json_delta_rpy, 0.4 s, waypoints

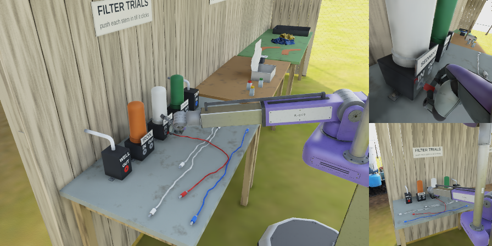R 810 301 32, 43 14 -89, 33 -95 0, 0, tips 18 37 104, 19 60 102, 7 32 70, -8 29 64, -17 31 56. Base. Camera -72 1285 837, 54 -69 -48, -79 -62 -1

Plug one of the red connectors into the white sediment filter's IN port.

{"arm": {"position": {"x": 9.0, "y": 4.4, "z": -0.5}, "rotation": {"roll": 0.0, "pitch": -0.5, "yaw": -1.6}, "grip": 0.01, "thumb": {"thumb_x": 2.8, "thumb_y": 24.0, "thumb_z": -25.1}, "index": {"index_x": 4.9, "index_y": -22.0, "index_z": -16.0}, "middle": {"middle_x": 0.0, "middle_y": 0.0, "middle_z": -0.2}, "ring": {"ring_x": -0.2, "ring_y": 0.3, "ring_z": -1.3}, "little": {"little_x": 0.6, "little_y": -0.4, "little_z": 1.1}}}
